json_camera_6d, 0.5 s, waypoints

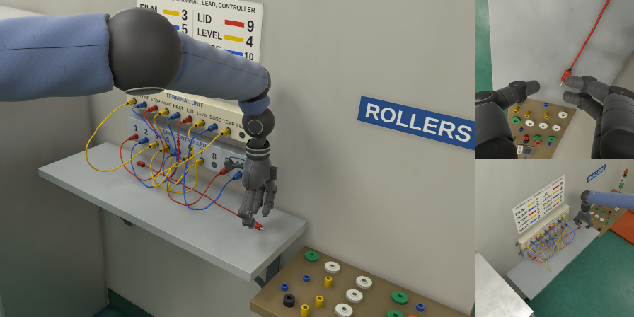R 48 153 1190, 0 91 42, 39 -39 83, 40, tips 0 -37 163, 15 26 160, -15 25 160. Base. Camera 697, 5 -90 -43
{"arm": {"position": [0.048, 0.153, 1.190], "rotation": [-0.919, -0.166, 0.358, 0.394, -0.385, 0.834], "gripper": 0.040, "thumb": [0.000, -0.037, 0.163], "index": [0.015, 0.026, 0.160], "middle": [-0.015, 0.025, 0.160]}, "base": [0.000, 0.000, 0.000]}

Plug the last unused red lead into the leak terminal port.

{"arm": {"position": [0.048, 0.146, 1.200], "rotation": [-0.874, -0.184, 0.450, 0.485, -0.374, 0.790], "gripper": 0.023, "thumb": [0.000, -0.023, 0.159], "index": [0.015, 0.022, 0.160], "middle": [-0.015, 0.022, 0.160]}, "base": [0.000, 0.000, 0.001]}
